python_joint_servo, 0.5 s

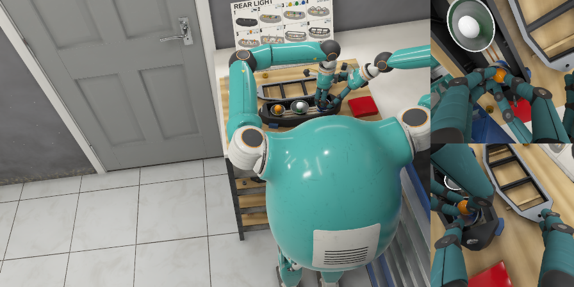R joints 101 80 -104 121 112 -22 62, 443 -124 941, 22 64 -73, 94 -33 0, 126, tips 0 -76 145, 12 74 147, -12 74 147. L joints 107 25 -79 91 -83 85 57, 397 -77 956, -2 0 -100, 85 -52 -2, 11, tips 0 11 143, 12 -18 145, -12 -16 146. Torso joints 467. Base. Camera -637 251 2099, 61 7 -79, -5 -99 -12
right.servo_j([1.762, 1.392, -1.813, 2.108, 1.950, -0.383, 1.089])
right.gripper.move(0.126)
right.move_thumb(0.000, -0.076, 0.145)
right.move_index(0.012, 0.074, 0.147)
right.move_middle(-0.012, 0.074, 0.147)
left.servo_j([1.866, 0.430, -1.379, 1.593, -1.450, 1.482, 0.994])
left.gripper.move(0.011)
left.move_thumb(0.000, 0.011, 0.143)
left.move_index(0.012, -0.018, 0.145)
left.move_middle(-0.012, -0.016, 0.146)
torso.move(0.467)
base.move(0.000, 0.000, 0.000)

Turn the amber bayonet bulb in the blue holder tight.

right.servo_j([1.805, 1.405, -1.838, 2.134, 1.880, -0.376, 1.161])
right.gripper.move(0.125)
right.move_thumb(0.000, -0.068, 0.148)
left.servo_j([1.856, 0.428, -1.391, 1.596, -1.466, 1.468, 0.999])
left.gripper.move(0.000)
left.move_thumb(0.000, -0.007, 0.135)
left.move_index(0.012, 0.000, 0.140)
left.move_middle(-0.012, -0.001, 0.140)
torso.move(0.466)
